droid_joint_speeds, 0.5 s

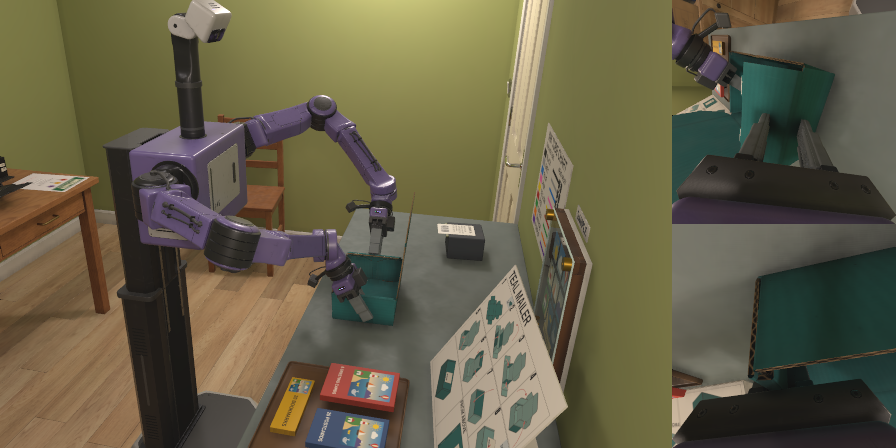R joints 91 39 67 111 -112 -74 108, 537 -118 26, 53 0 -85, -1 100 0, 13. L joints 111 42 42 95 -1 -44 9, 522 104 85, 1 -74 -67, -1 67 -74, 40. Torso joints 772. Base. Camera 694 -1317 795, -18 90 -40, 98 21 2

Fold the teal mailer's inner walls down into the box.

[0.00, 0.00, 0.00, -0.01, 0.00, 0.00, 0.00, 0.90, 0.57, -0.70, -0.55, 0.26, -0.39, 0.64, 0.52, 0.57, 0.000, 0.000, 0.000, 0.000]
